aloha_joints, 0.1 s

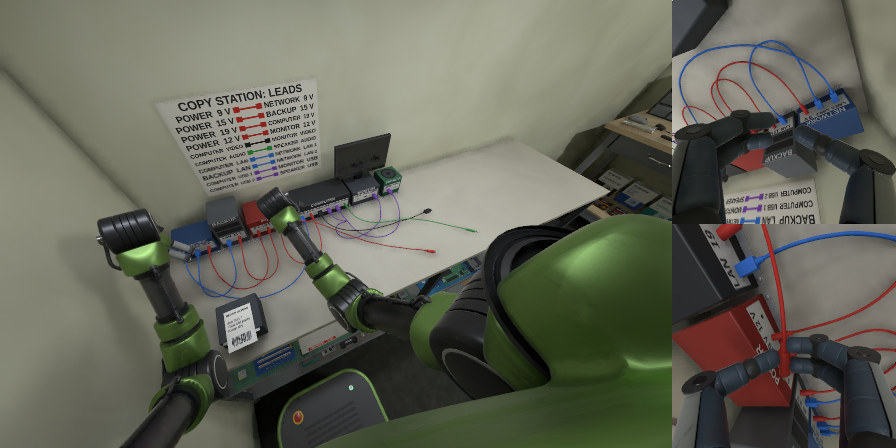R joints -18 27 92 -24 -71 -145, 699 -65 954, 24 4 -97, -93 28 -22, 5, tips 0 -12 128, 12 10 130, -12 11 130. L joints 0 24 118 -21 -103 -135, 605 234 1046, 23 -19 -95, 63 77 0, 19, tips 0 19 129, 12 -17 130, -12 -18 131. Torso joints 600. Base. Head -24 50. Camera 104 -31 1601, 58 -26 -77, -41 -91 0
[-0.001, 0.415, 2.067, -0.370, -1.791, -2.355, 0.15, 0.000, 0.019, 0.129, 0.012, -0.017, 0.130, -0.012, -0.018, 0.131, -0.322, 0.475, 1.597, -0.425, -1.243, -2.536, 0.04, 0.000, -0.012, 0.128, 0.012, 0.010, 0.130, -0.012, 0.011, 0.130, 0.600, 0.000, 0.000, 0.000, -0.420, 0.874]

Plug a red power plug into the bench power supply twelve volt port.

[-0.001, 0.415, 2.065, -0.370, -1.789, -2.354, 0.15, 0.000, 0.020, 0.130, 0.012, -0.018, 0.131, -0.012, -0.018, 0.131, -0.325, 0.478, 1.615, -0.503, -1.453, -2.244, 0.00, 0.000, -0.004, 0.123, 0.012, 0.003, 0.127, -0.012, 0.004, 0.127, 0.600, 0.000, 0.000, 0.000, -0.420, 0.874]
